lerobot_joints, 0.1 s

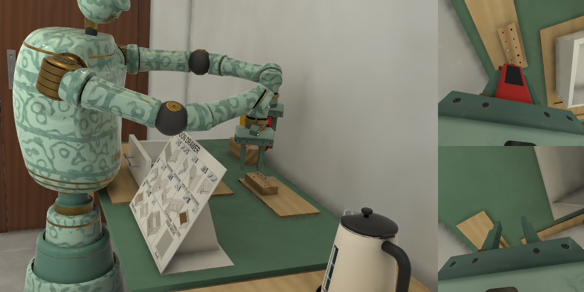R joints 79 5 -62 56 106 -129 -12, 585 -72 170, -3 -2 -100, -98 -20 3, 41. L joints 98 22 -95 52 -120 105 -97, 626 214 200, 0 1 -100, -100 7 0, 42. Torso joints 342. Base. Camera 588 -1490 644, -7 96 -28, 99 9 7
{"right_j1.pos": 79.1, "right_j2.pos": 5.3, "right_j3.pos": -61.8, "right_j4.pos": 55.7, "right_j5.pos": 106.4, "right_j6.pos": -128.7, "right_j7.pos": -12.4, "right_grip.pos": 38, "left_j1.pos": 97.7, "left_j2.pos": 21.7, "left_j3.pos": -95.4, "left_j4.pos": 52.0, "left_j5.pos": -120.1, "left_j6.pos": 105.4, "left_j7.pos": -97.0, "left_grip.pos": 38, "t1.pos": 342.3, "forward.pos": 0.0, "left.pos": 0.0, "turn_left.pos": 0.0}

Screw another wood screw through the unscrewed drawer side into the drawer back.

{"right_j1.pos": 79.1, "right_j2.pos": 5.3, "right_j3.pos": -61.8, "right_j4.pos": 55.7, "right_j5.pos": 106.4, "right_j6.pos": -128.7, "right_j7.pos": -12.4, "right_grip.pos": 38, "left_j1.pos": 97.1, "left_j2.pos": 21.6, "left_j3.pos": -95.4, "left_j4.pos": 51.9, "left_j5.pos": -120.1, "left_j6.pos": 104.8, "left_j7.pos": -96.8, "left_grip.pos": 29, "t1.pos": 342.4, "forward.pos": 0.0, "left.pos": 0.0, "turn_left.pos": 0.0}
